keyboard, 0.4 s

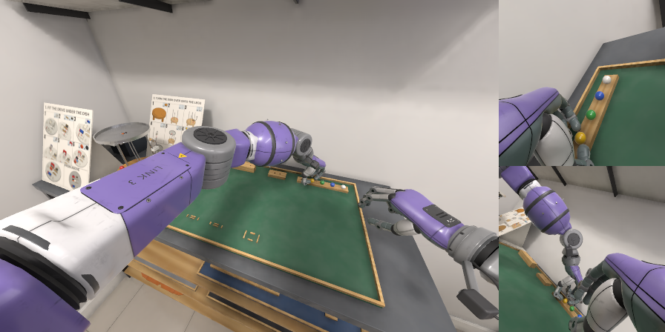R 286 319 258, -20 79 59, -25 -62 75, 26, tips 15 26 124, 24 67 125, 6 68 125, -10 40 66. L 238 423 486, 0 100 0, -86 0 -50, 12, tips 17 -28 106, 17 -66 107, 6 -44 74, -10 -40 66. Base. Head 26 36. Camera 432, 0 58 81, 100 0 0

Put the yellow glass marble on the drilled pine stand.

R> x1 L> x8 thumb 0 -3 0 index 0 5 1
